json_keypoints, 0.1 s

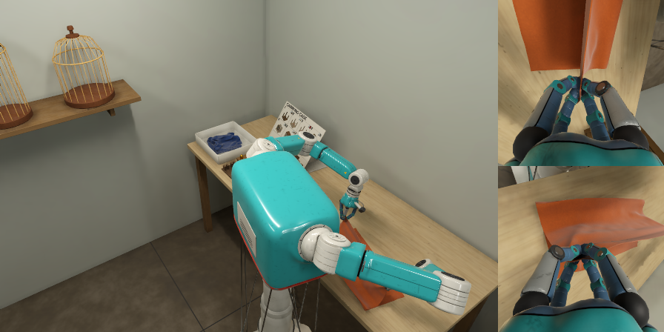R 364 -201 116, -22 54 -81, 78 60 18, 0, tips 0 -6 122, 6 0 124, 0 6 125, -8 0 125. L 400 160 127, -23 -4 -97, -68 -70 19, 0, tips 0 6 124, 8 0 124, 0 -7 124, -5 0 127. Base. Camera -420 -893 1353, 26 76 -59, 94 -34 -2
{"right": {"points": [390.4, -265.6, 213.5, 355.7, -206.9, 114.2, 371.4, -195.0, 117.8], "thumb": [0.0, -6.1, 122.5], "index": [6.1, 0.0, 124.4], "middle": [0.0, 5.8, 125.1], "ring": [-8.1, 0.0, 125.0]}, "left": {"points": [428.1, 164.6, 243.5, 393.3, 152.8, 128.8, 407.0, 166.9, 124.9], "thumb": [0.0, 5.8, 124.1], "index": [8.2, 0.0, 124.3], "middle": [0.0, -6.5, 124.3], "ring": [-4.5, 0.0, 127.1]}, "base": [0.0, 0.0, 0.000]}

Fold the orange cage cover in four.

{"right": {"points": [413.7, -265.2, 197.8, 376.0, -207.5, 99.1, 391.7, -195.5, 102.1], "thumb": [0.0, 14.9, 106.9], "index": [-26.9, 0.0, 95.3], "middle": [0.0, -28.6, 96.0], "ring": [27.4, 0.0, 95.8]}, "left": {"points": [450.5, 163.6, 225.6, 413.7, 152.4, 111.5, 427.3, 166.5, 107.5], "thumb": [0.0, -20.1, 105.8], "index": [-24.9, 0.0, 96.3], "middle": [0.0, 26.9, 96.2], "ring": [34.9, 0.0, 95.2]}}
